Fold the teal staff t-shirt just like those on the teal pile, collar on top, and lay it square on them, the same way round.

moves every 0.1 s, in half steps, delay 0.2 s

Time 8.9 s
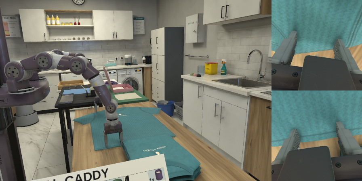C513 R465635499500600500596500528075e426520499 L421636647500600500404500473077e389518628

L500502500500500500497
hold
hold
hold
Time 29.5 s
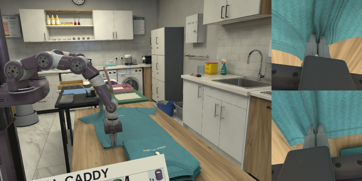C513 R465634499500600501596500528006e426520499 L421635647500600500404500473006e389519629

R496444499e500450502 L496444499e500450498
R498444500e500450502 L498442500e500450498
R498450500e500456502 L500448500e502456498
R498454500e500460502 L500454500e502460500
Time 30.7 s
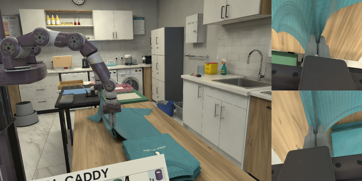C513 R465605499500600501596500528006e426491499 L421606647500600500404500473006e389490629

R498464500e500470500 L496464499e502470500
R498466500e500472500 L498468500e502472500
R498476500e502480500 L498476500e502480500
R498488498e502492500 L498488500e502492500
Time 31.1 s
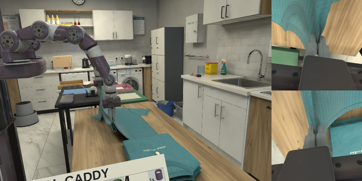C513 R465597499500600501596500528006e426483499 L421598647500600500404500473006e389482628

hold
hold
hold
hold
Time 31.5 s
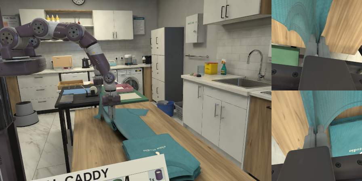C513 R465595499500600501596500528006e426480499 L421596647500600500404500473006e389479629

hold
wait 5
R496494499 L496494499
R494492499 L494492501
R490490498 L490490500
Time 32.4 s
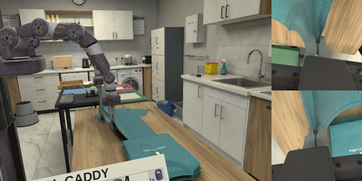C513 R465595499500600501596500528006e426480499 L421596647500600500404500473006e389479629

R488486498 L488486498
R486480497 L484480497
R482476497 L480478496
R478472496 L480474498
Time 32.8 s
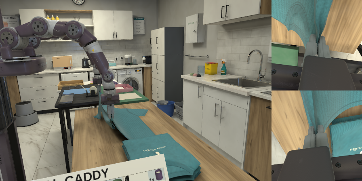C513 R464593499500600501596500528006e426477499 L419594647500600500404500473006e389476629

R476470496 L478470498
R474466495 L472466495
R471462494 L471462494
R469460494 L468460496
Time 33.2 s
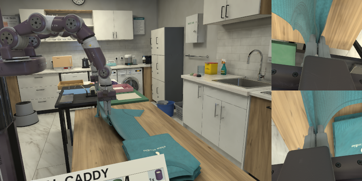C513 R459587498500600501596500528006e425470498 L415588646500600500404500473006e387470629

R467456494 L464458495
R465454493 L462454495
R463452493 L460452494
R461450493 L460450494
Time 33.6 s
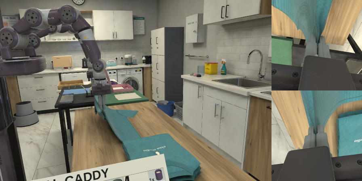C513 R452578497500600501596500528006e422460497 L408579645500600500404500473006e383460629

R459446492 L460446494
R459444492 L456446494500498502500
R459444492 L456446494
R457444492 L456444496
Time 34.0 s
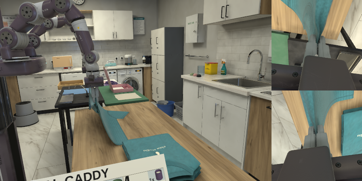C513 R444567495500600501596500528006e416448496 L400568644500600500404500472006e377448628

R457444492 L454442495
R455444491 L454442493
R457444492 L456444494
R457444492 L456446494
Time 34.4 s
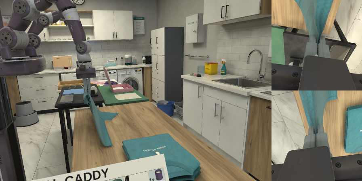C513 R435555494500600501596500528006e407436495 L390556643500600500404500472006e369436625

R459444492 L456446494
R459444492498500502500 L456446494
R461446491 L458446496
R461448491 L460448496
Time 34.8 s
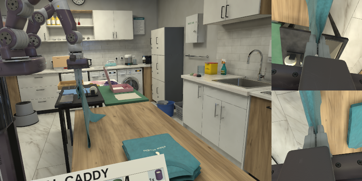C513 R425543492500600501596500528006e396425495 L381544641500600500404500472006e359425621

R463452493 L462450495
R465454493 L464454495
R469456492 L466456496
R471458492500500500500 L468458496
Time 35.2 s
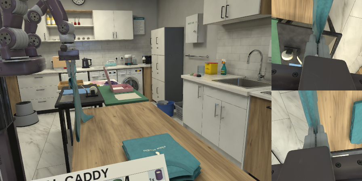C513 R417532491500600500596500528006e384416495 L372533640500600500404500472006e348417615

R471460494 L470460496
R472464495 L472464497
R476468496 L476468497
R483474495 L480474498
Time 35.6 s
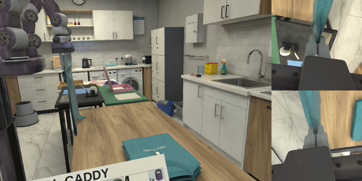C513 R410523490501600500596500528006e372410496 L366525639500600500404500472006e339412609

R485478495 L484478499
R487480495 L486482499
R490484498 L488484500
R492490499 L492488499
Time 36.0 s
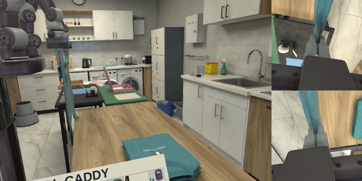C513 R406518489500600500596500528006e364408496 L362519638500600500404500472006e334409604

R494494499 L496492499
R498496498
hold
hold
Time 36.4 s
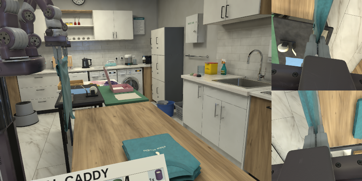C513 R405516489500600500596500528006e360407497 L360518638500600500404500472006e332408602

hold
hold
hold
hold
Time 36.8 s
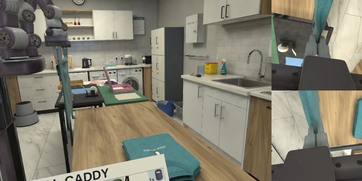C513 R405516489500600500596500528006e360407497 L360518638500600500404499472006e332408602

hold
hold
hold
hold
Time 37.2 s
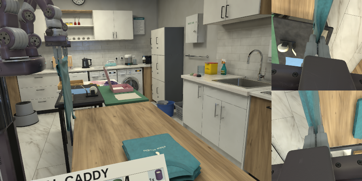C513 R405516489500600500596500528006e360407497 L360518638500600500404499472006e332408602

hold
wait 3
R494496497 L494496499
R491492496 L488492498502500498500
R485486495 L482488497
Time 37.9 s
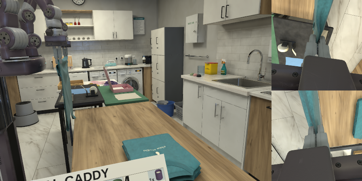C513 R405516489500600500596500528006e360407497 L360518638500600500404499472006e332408602

R481484494 L479484494
R481486494500498500500 L481486494
R487490493 L486490497
R493496497500500500500 L492496499
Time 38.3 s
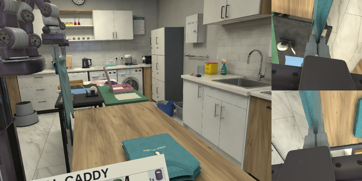C513 R402514488500600500596500528006e356406497 L357515637500600501404501472006e329407598

R496504497 L496504499
R498514498 L500514500
R500524500 L500524500
R502530500 L502530500
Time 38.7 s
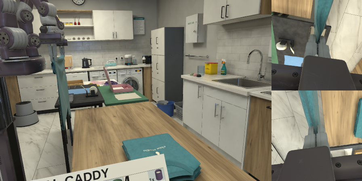C513 R400514487500600500596500528006e354406498 L355515637500600501404501472006e327407597

R504532501 L504532503
R506532501 L506532503
R510530502 L511530504
R518528503 L519528506
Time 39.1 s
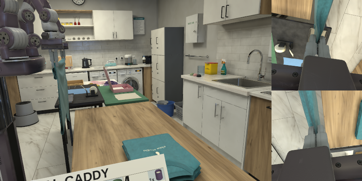C513 R401521487500600500596500528006e360407496 L356522637500600500404500472006e331409602

R527528507 L527526509
R531526508 L531526508
R531526508 L531526508
R529526508 L529526510
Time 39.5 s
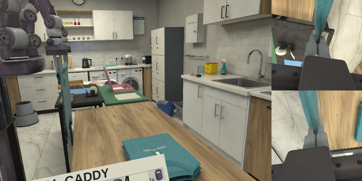C513 R405527489500600500596500529006e370410495 L361529638500600500404500472006e337412609

R527524507 L529524510
R529524508 L529524510
R529524508 L529524510
R529524508 L529524508
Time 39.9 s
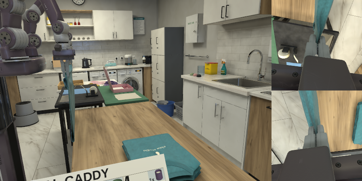C513 R412533491500600500596500528006e379414495 L368535640500600500404500472006e344416614

R529526508 L529524508
R527526507 L529526508
R527524507 L529526508
R529524508 L527524509
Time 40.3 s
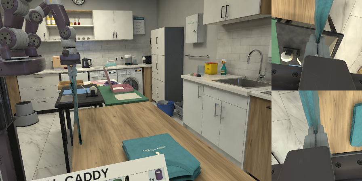C513 R419540493500600500596500528006e388419495 L375541642500600500404500472006e351421619

R525524507 L525522509
R514514503 L513512505
L502502500
hold
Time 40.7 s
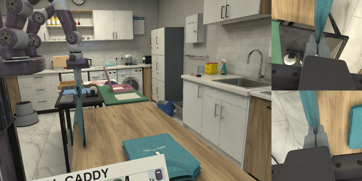C513 R426545495500600500596500528006e396425496 L381547644500600500404500472006e358426623

hold
hold
hold
hold
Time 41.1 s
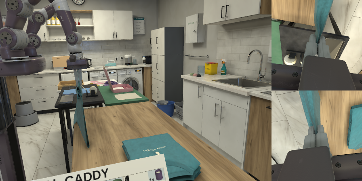C513 R425545494500600500596500528006e396425496 L381547644500600501404500472006e358426623

hold
L498498500
hold
hold
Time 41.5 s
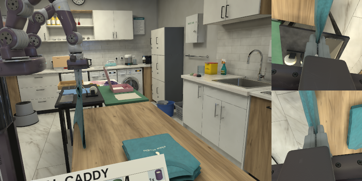C513 R426545495500600500596500528006e396425496 L381547644500600501404500472006e358426623

hold
hold
hold
hold
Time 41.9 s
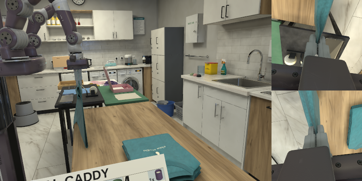C513 R426545495500600500596500528006e396425496 L381547644500600501404500472006e358426623

hold
hold
hold
hold
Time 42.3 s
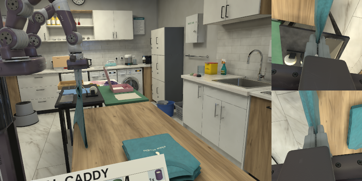C513 R426545495500600500596500528006e396425496 L381547644500600501404500472006e358426623

hold
hold
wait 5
R506502501 L506502501
R514506503498502500500 L516506503
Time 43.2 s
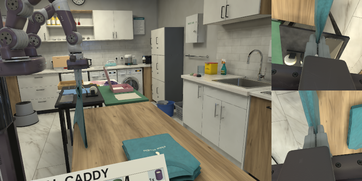C513 R426545495500600500596500528006e396425496 L381547644500600501404500472006e358426623

R520510504 L521510506
R526514505 L523512506
R527514507 L525514507
R527514507 L527514509
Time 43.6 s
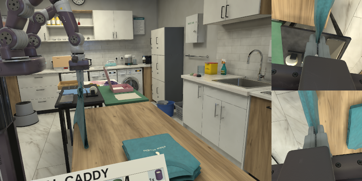C513 R429547495500600500596500528006e399427497 L384548645500600501404500472006e361428624

R529516508 L529516510
R531518508 L533518508
R533524508 L533522508
R533528508 L531526510
